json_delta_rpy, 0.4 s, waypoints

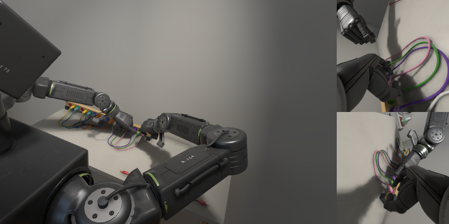R 597 -72 77, 49 3 -87, 0 100 3, 10, tips 15 23 91, 14 56 92, 6 36 62, -8 34 55, -18 32 50. L 629 55 32, 42 -3 -91, 0 100 -4, 8, tips 15 -25 91, 15 -54 91, 5 -37 61, -8 -34 52, -18 -32 47. Base. Camera -112 -333 647, 84 23 -50, 35 -92 16

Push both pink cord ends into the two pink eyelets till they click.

{"right": {"thumb": {"thumb_x": 0.0, "thumb_y": 0.1, "thumb_z": 0.0}, "index": {"index_x": -0.3, "index_y": -0.2, "index_z": -0.1}, "middle": {"middle_x": 0.0, "middle_y": 0.0, "middle_z": 0.1}, "ring": {"ring_x": -0.1, "ring_y": -0.6, "ring_z": 0.3}, "little": {"little_x": 0.2, "little_y": 0.0, "little_z": 0.1}}, "left": {"position": {"x": -0.5, "y": -1.5, "z": 1.4}, "rotation": {"roll": 0.1, "pitch": -3.7, "yaw": -0.5}, "grip": 0.00, "thumb": {"thumb_x": 0.0, "thumb_y": -4.8, "thumb_z": 0.1}, "index": {"index_x": 0.7, "index_y": 9.3, "index_z": 1.0}, "middle": {"middle_x": 0.0, "middle_y": -0.1, "middle_z": 0.8}, "ring": {"ring_x": 0.0, "ring_y": 1.0, "ring_z": 3.6}, "little": {"little_x": -0.2, "little_y": -0.7, "little_z": 2.3}}, "base": {"forward": 0.2, "left": 0.0, "turn_left": 0.0}}
